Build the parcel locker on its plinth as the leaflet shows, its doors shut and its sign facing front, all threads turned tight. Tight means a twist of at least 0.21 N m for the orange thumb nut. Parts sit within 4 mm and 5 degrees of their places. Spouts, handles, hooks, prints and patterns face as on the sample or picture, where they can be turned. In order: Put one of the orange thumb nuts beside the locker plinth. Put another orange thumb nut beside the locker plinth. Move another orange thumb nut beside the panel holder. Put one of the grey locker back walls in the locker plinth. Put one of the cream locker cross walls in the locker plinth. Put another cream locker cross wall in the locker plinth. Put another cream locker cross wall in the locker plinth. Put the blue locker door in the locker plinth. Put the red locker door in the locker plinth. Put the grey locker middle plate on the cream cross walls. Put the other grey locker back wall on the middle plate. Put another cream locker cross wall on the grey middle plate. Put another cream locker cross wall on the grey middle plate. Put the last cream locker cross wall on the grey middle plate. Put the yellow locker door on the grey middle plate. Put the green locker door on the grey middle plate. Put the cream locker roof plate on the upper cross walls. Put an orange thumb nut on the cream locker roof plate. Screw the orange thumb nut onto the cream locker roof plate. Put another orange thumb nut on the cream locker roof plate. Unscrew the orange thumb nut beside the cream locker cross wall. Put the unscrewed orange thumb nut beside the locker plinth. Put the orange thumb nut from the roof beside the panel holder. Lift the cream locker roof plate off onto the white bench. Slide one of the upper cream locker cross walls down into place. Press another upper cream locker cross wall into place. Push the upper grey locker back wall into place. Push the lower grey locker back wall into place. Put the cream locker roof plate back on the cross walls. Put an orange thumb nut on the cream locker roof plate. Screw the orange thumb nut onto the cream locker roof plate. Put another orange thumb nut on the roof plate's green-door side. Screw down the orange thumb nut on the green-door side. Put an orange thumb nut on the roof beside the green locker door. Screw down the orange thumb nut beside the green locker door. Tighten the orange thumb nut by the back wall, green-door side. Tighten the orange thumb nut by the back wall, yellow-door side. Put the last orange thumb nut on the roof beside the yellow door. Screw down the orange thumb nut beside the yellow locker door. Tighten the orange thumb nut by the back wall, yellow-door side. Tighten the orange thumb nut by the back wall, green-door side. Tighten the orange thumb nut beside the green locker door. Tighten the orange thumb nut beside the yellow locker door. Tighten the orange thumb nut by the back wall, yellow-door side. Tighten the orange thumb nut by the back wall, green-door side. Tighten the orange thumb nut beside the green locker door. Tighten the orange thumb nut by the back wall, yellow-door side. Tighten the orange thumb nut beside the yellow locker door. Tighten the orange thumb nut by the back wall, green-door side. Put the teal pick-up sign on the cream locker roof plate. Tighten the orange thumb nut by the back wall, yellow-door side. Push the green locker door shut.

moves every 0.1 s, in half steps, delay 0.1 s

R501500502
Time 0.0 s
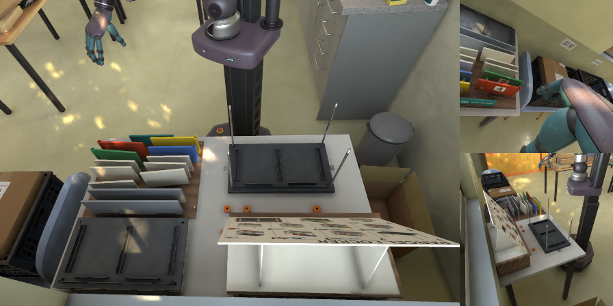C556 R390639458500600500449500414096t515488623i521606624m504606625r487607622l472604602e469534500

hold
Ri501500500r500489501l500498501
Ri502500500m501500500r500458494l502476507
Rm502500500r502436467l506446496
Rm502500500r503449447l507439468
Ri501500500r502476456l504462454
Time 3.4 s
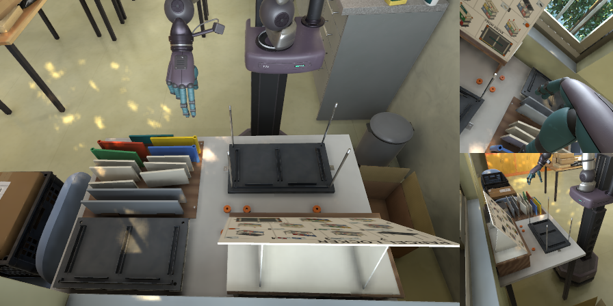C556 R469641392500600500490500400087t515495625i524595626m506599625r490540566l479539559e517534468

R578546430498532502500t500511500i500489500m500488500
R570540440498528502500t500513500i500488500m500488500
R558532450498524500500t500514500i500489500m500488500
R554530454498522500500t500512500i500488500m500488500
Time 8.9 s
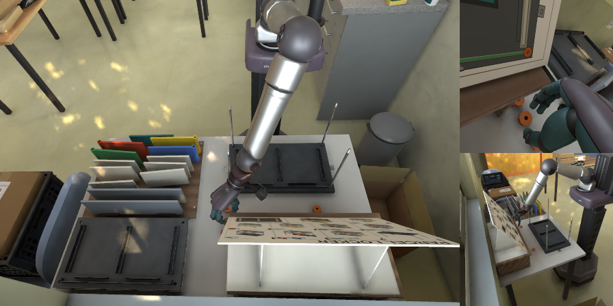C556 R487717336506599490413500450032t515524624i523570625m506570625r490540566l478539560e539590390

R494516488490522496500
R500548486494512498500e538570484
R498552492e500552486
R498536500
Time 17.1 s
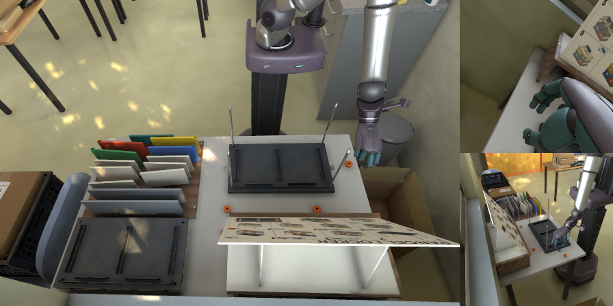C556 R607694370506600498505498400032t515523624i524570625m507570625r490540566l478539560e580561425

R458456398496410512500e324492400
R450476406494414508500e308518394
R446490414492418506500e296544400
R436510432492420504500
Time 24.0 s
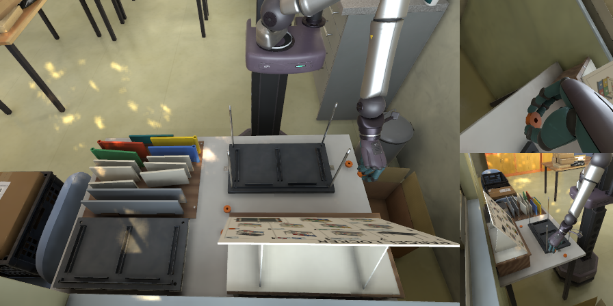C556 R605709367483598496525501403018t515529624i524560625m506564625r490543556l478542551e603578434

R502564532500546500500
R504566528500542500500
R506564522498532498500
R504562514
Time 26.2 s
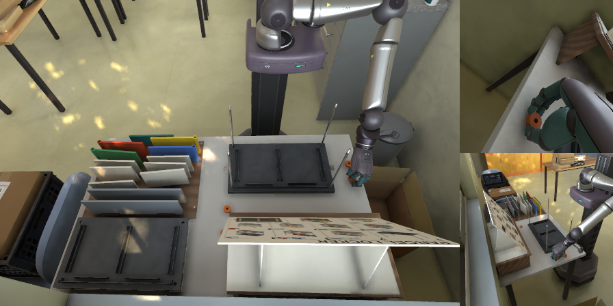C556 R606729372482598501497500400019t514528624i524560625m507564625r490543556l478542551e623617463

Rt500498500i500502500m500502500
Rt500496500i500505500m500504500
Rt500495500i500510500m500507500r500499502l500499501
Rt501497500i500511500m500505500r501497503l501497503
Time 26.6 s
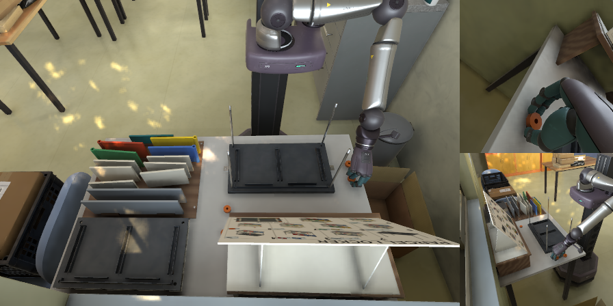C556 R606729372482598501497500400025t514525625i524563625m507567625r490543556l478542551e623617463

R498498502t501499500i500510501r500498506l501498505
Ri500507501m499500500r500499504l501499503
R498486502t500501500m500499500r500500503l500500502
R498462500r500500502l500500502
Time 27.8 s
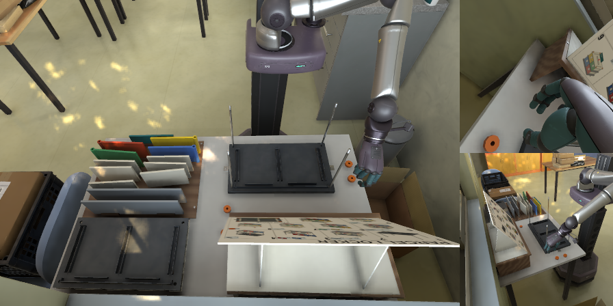C556 R601702358482598501497500400032t515523625i524571626m507570625r490540566l479539559e618598454

R418418420500500498500e452428418
R396434432500500496500e430412404
R378450448500500494500e402392392
R364466464500500494500
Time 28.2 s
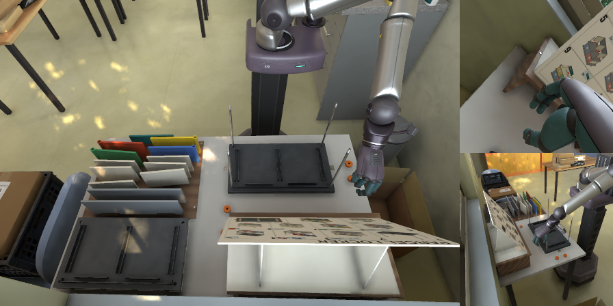C556 R587690344484599501497501400032t515523625i524571626m507570625r490540566l479539559e607583438

R366476478500500494500
R378484490
R394486496500498496500
R398486498500498494500
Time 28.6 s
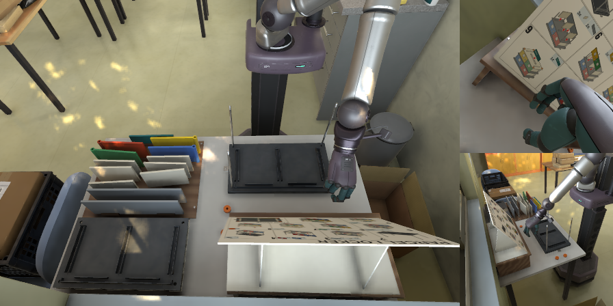C556 R566686340487599502497501400032t515523625i524571626m507570625r490540566l479539559e578564420

R390484498500498490500e300446448
R378482500500498488500
R370484502500498488500
R362484504502498486500
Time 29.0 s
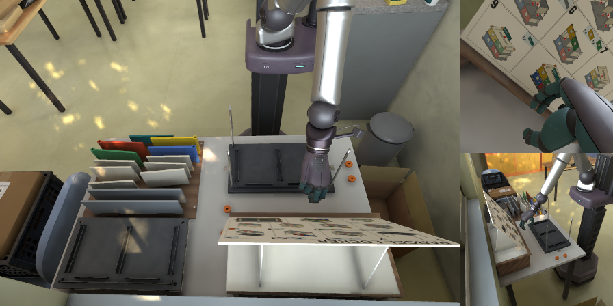C556 R548684340491600502498502400032t515523625i524571626m507570625r490540566l479539559e545556413

R356488504502498486500
R352490504502498486500
R350496502502498486500
R348502498500498486500
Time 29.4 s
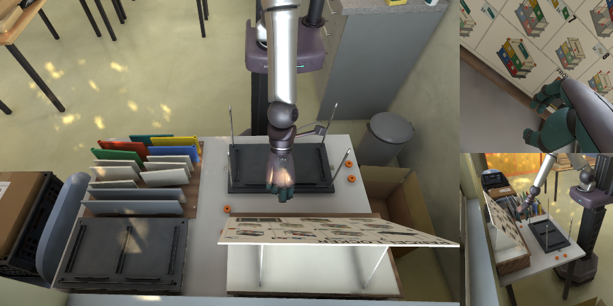C556 R525682340499600503500503400032t515523625i524571626m507570625r490540566l479539559e515557415

R348508494502500484500
R350514490502500484500
R354524486502498484500
R360536480502498484500
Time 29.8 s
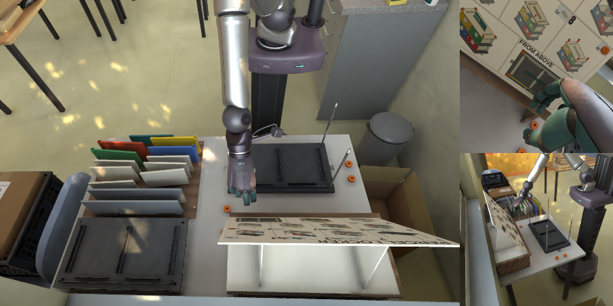C556 R503683339506600504501504400032t515523625i524571626m507570625r490540566l479539559e497562419

R376558472502498484500
R400580462502498486500
R446602454
R486616450
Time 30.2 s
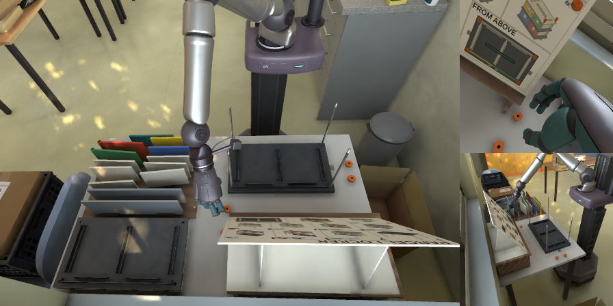C556 R480694333517598506503506400032t515523625i524571626m507570625r490540566l479539559e478582418

R520622452
R532618456
R528600470
R518578482
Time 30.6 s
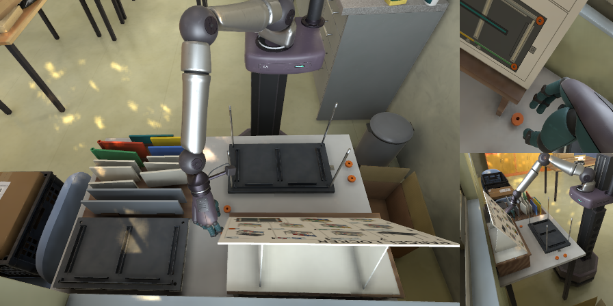C556 R482714325518598507504506400032t515523625i524571626m507570625r490540566l479539559e479601409

R508546494
hold
R502504500
hold
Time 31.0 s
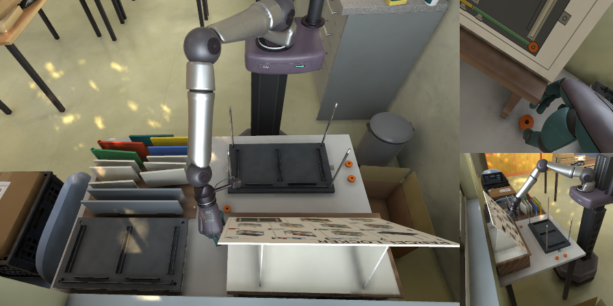C556 R483722323517598506503506400032t515523625i524571626m507570625r490540566l479539559e479606407

hold
hold
R502498502
R504498502
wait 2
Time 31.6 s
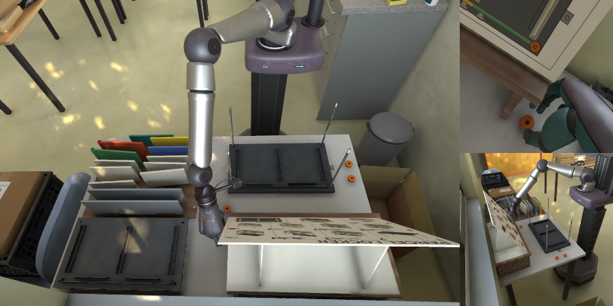C556 R484723323517598506503506400032t515523625i524571626m507570625r490540566l479539559e479606407

hold
hold
R502510502
R504522504498502500500
R504532504
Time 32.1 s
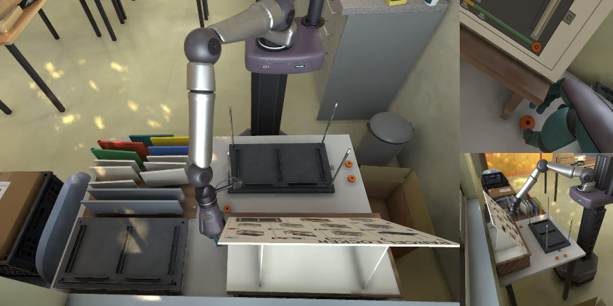C556 R484724323517598506503505400032t515523625i524571626m507570625r490540566l479539559e479607407

R504532504
R502522502
hold
hold
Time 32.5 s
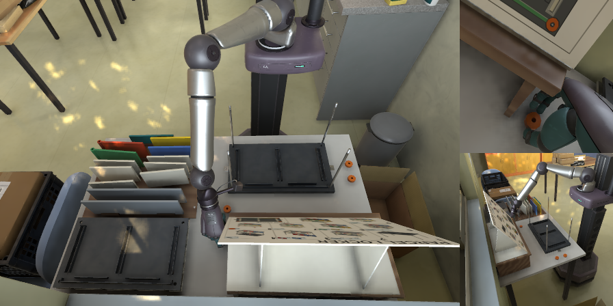C556 R484728323517598505502505400032t515523625i524571626m507570625r490540566l479539559e478611407

hold
R500498502t500506500i500494500m500495500
hold
Ri500494500
Rt500500499i500494500m499500500
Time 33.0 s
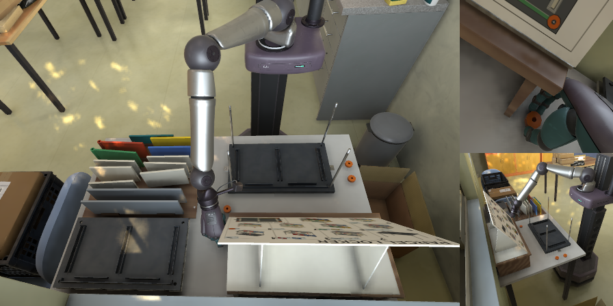C556 R484729323517598505502505400024t515527625i524565626m507567625r490540566l479539559e478611407

Ri500494500
Rt500505499i500498499m500498499
Rt501513497i499497498m500495498r500500498l500500498
Ri499496498m500494498r500500497l501500497
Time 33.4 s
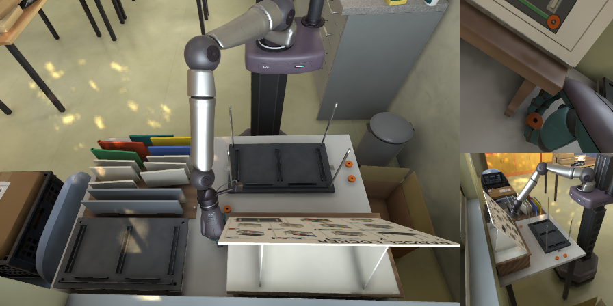C556 R484729323517598505502505400021t515529624i524562625m506566625r490540566l479539559e478611407

R500494502t501512497i499494498m500493498
R500472502t501512497i499493498r500500497l501501497
R498448502500498500500m500493498r500500497
R488426504500490500500t500512497l500500498e502444510
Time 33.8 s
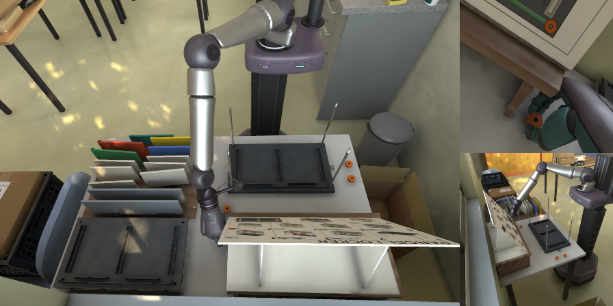C556 R484725323517598505503505400019t515530624i524561625m506566625r490540562l479540555e478608408

R474422508500480500500r500500497l500500498e498450512
R456432514500468500500e486472520
R444450522500460500500i499495499r500501497l500501498
R448480534502454500500
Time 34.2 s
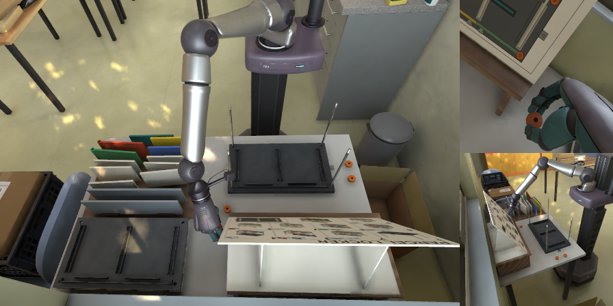C556 R478714325516598508518505402019t515530624i524561625m506566625r490540559l479540553e476602411

R458510544502454500500
R478538544500456498500i499495498r499501498l500501499
R490554536500462498500
R498562522500474500500
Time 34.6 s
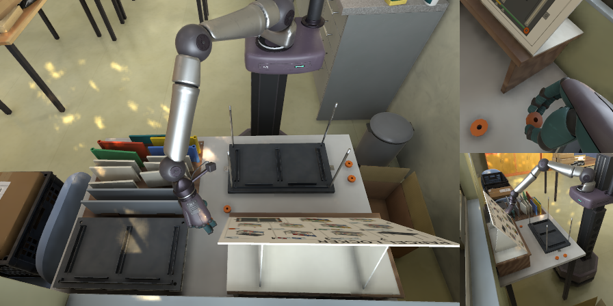C556 R472718332514598512542505410019t515530624i524561625m506566625r490542556l478541552e471610414

R502562510500486500500r500502499l500501499
R504552504
R502538502
R502520502
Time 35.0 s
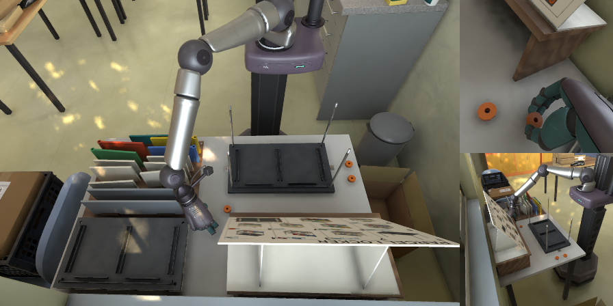C556 R472727333513598513548505412019t515530624i524561625m506566625r490543556l478542551e472619413

hold
hold
hold
Rt500506499i500498500m500496499
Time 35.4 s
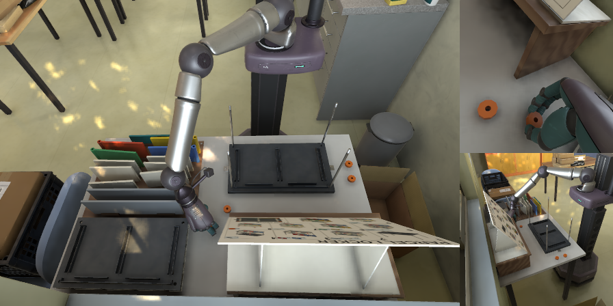C556 R472728333513598513548505412019t515530624i524561625m506566625r490543556l478542551e472620412

Rt501500500i500499500m500499500
Rt500498500i500502500m500502500
Rt500496500i500504500m500504500
Rm500504500
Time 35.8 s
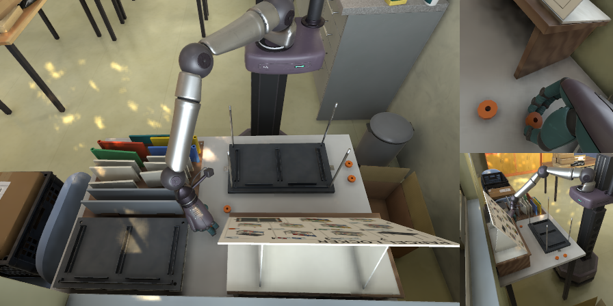C556 R472729333513598513548505412024t515527624i524563625m506568625r490543556l478542551e472620412

Ri500504500m500502500
Ri500504500r500499502l500499501
Rm500499500r500498506l500498503
R502486502r500498504l501498506
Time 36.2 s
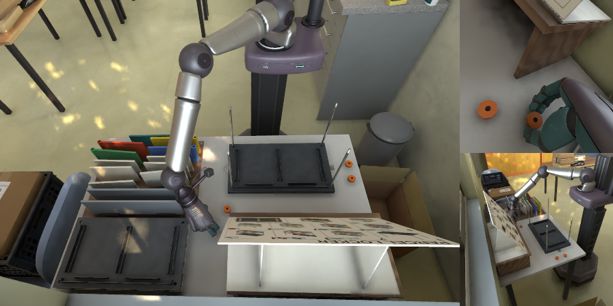C556 R472729333513598513548505412029t515525624i524568625m506570625r490542558l478541552e472620412

R502464502r500498507l501499503
R500434502l501498503
R500410502r500499505l501498503
R500394502r500500502
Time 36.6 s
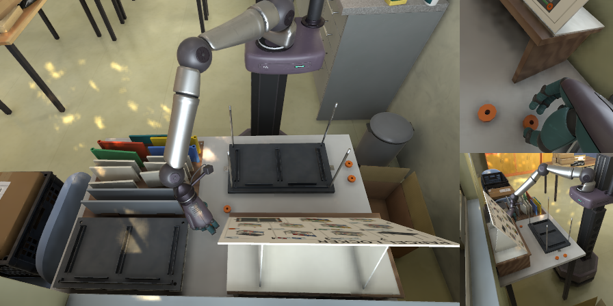C556 R472720333513598513548505412029t515525624i524569625m506569625r490540565l479539557e471612414

R502386502
R502384502l500501501
R502384502
R502396502l500501501
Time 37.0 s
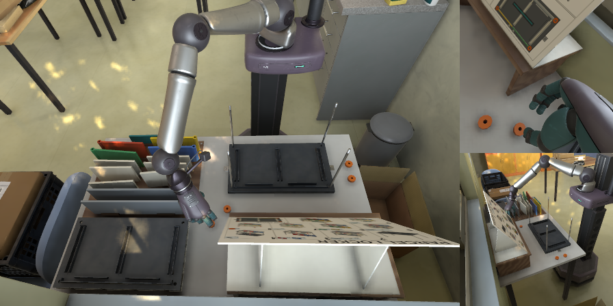C556 R472703333513598513548505412029t515525624i524569625m506569625r490540566l479539559e471601416

R502414502
R500440502
R500466502
hold
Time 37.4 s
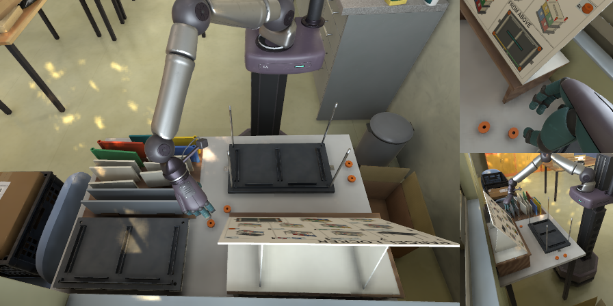C556 R472689333513598513548505412029t515525624i524569625m506569625r490540566l479539559e473589419

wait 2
R502498502
R502492502e502492496
R502478502e502480496
R502460502e502464498
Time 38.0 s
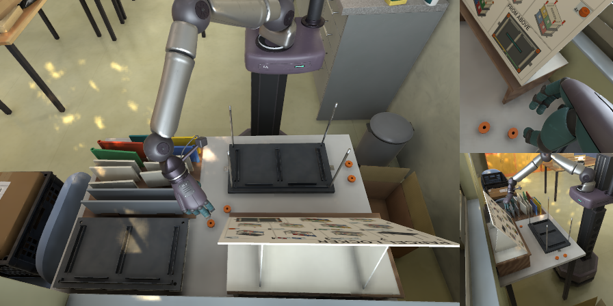C556 R472688333513598513548505412029t515525624i524569625m506569625r490540566l479539559e474588419

R502446502e502452500
R502438502e502446500
R502440502e502446500
R502444502e500450500
